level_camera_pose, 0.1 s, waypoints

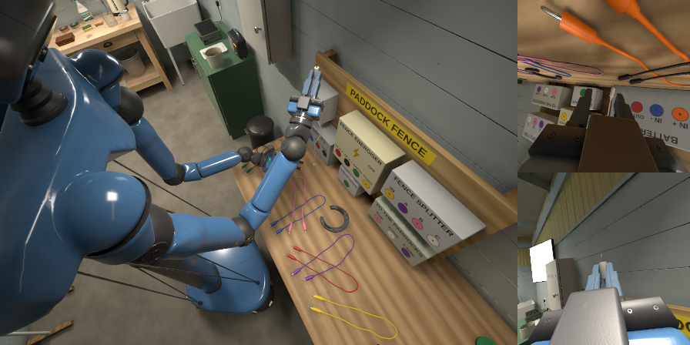R 101 443 618, 36 -50 78, 91 0 -42, 12. L -5 955 643, 83 56 -6, 8 -1 100, 42. Base. Camera 1024, -13 83 55, 99 15 0
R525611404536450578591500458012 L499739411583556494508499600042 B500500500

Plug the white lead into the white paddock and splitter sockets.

R525615404536450578591500458000 L502741411582557493509500600042 B500501500
